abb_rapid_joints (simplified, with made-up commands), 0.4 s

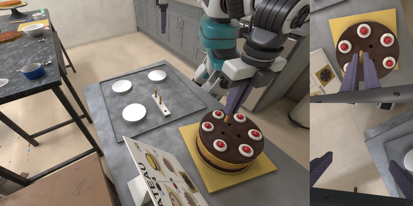R joints 95 16 -79 105 -82 100 -90, 372 -15 218, 0 0 -100, 0 100 0, 128. L joints 64 127 -71 93 -74 88 -102, 142 672 206, 0 -1 -100, -94 -34 0, 10. Torso joints 355. Base. Camera 332 985 545, 9 -70 -71, -100 -8 -5
T_ROB_R: MoveAbsJ [95.0,16.4,-79.2,104.9,-82.0,100.4,-90.3], v10, fine, tool0;
T_ROB_R: g_MoveTo 128.0;
T_ROB_L: MoveAbsJ [64.5,127.3,-70.5,92.9,-74.3,88.1,-102.3], v10, fine, tool0;
T_ROB_L: g_MoveTo 9.7;
Set_torso [355.0];
Set_base [0.0,0.0,0.0];

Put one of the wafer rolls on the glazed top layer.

T_ROB_R: MoveAbsJ [95.0,16.4,-79.3,104.9,-82.1,100.4,-90.3], v10, fine, tool0;
T_ROB_L: MoveAbsJ [65.9,129.2,-75.5,86.9,-74.7,86.7,-111.2], v150, fine, tool0;
T_ROB_L: g_MoveTo 9.6;
Set_base [-0.2,-0.1,0.0];
